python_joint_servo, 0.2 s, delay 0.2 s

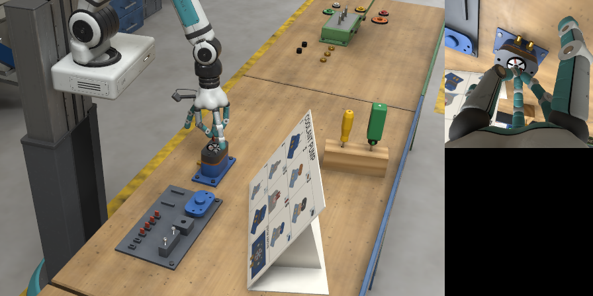R joints 5 17 136 -12 21 -45, 447 -54 129, 11 -9 -99, 63 78 0, 3, tips 0 -9 145, 93 -30 143, 7 7 146, -6 7 146, -93 -30 143. Torso joints 809. Base. Camera 853 -1444 1020, -22 81 -55, 96 28 3
arm.servo_j([0.092, 0.302, 2.369, -0.218, 0.364, -0.786])
arm.gripper.move(0.003)
arm.move_thumb(0.000, -0.009, 0.145)
arm.move_index(0.093, -0.030, 0.143)
arm.move_middle(0.007, 0.007, 0.146)
arm.move_ring(-0.006, 0.007, 0.146)
arm.move_little(-0.093, -0.030, 0.143)
torso.move(0.809)
base.move(0.000, 0.000, 0.000)

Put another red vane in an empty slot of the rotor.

arm.servo_j([0.092, 0.316, 2.369, -0.211, 0.349, -0.790])
arm.gripper.move(0.000)
arm.move_thumb(0.000, -0.006, 0.144)
arm.move_index(0.091, -0.030, 0.144)
arm.move_middle(0.003, 0.004, 0.144)
arm.move_ring(-0.002, 0.003, 0.144)
arm.move_little(-0.091, -0.030, 0.144)
